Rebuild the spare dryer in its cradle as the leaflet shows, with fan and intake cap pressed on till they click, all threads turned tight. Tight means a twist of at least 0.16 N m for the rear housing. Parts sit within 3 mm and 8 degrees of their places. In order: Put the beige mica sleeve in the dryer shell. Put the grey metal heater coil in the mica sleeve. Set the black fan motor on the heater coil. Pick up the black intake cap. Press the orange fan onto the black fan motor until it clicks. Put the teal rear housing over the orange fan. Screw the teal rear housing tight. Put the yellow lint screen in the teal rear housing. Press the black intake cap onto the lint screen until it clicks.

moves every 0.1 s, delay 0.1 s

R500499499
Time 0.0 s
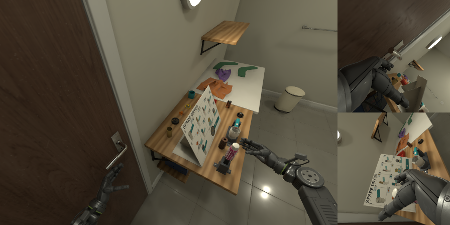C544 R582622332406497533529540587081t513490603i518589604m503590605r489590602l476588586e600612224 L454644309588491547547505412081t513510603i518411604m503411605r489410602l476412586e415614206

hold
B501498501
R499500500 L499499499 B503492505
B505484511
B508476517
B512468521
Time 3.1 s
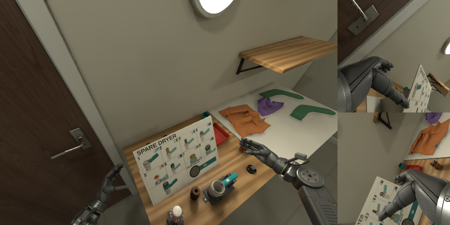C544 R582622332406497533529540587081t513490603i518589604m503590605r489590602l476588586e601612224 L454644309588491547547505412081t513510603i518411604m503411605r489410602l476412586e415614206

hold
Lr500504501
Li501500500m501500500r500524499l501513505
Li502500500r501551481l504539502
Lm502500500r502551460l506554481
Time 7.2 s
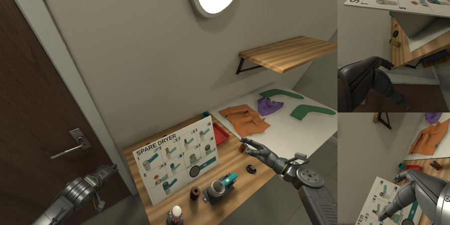C544 R582622332406497533529540587081t513489603i520589604m505590605r492534555l482533550e600612224 L433658312471595516452500412081t513510603i520412605m505411605r492466555l482467550e398607220

L523499537500514500500t500492501i500505500m500511500
L524499544501518500500t500494500i500504500m500505500
L525500548501520500500t500496500
L525500550501521500500t500484500i500509500m500506499r500500498l501500498
L526501550501521500500t500496500i500501500m500502500r499500500l501500500
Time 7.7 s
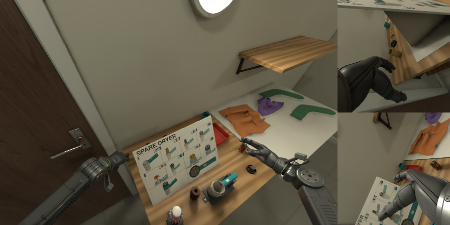C544 R582622332406497533529540587081t513489603i520589604m505590605r492534555l482533550e600612223 L445659332475594523431499428060t513496605i520425606m505423605r492466555l482467550e400611243

L529502548501521499500t500501500r500500501
L533503546501521499500t500507500r500500501l500500501
L536504542501520499500m500499500
L538505538501518500500
L536505532501515500500
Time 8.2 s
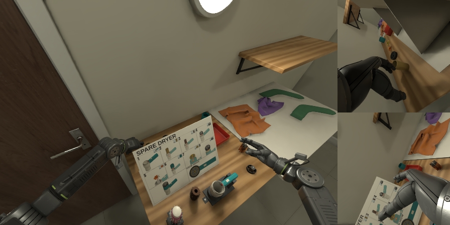C544 R582622331406497533529540587081t513489603i520589604m505590605r492534555l482533550e600612223 L459661352483594529412499452061t513498605i520424606m505424605r492466555l482467550e409610266

L533505527501513499500
L528505522501510499500
L523505517501507499500
L515507510501504500500
L507507504
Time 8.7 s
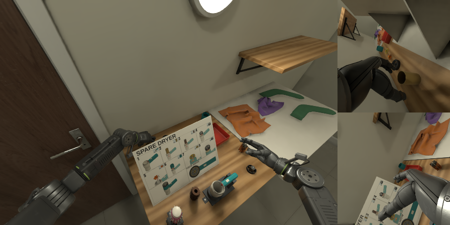C544 R582622331406497533529540587081t513489603i520589604m505590605r492534555l482533550e600612223 L471663362488594532406500465061t513498605i520424606m505424605r492466555l482467550e419609277

L502506500500501500500
hold
hold
hold
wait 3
L499498499
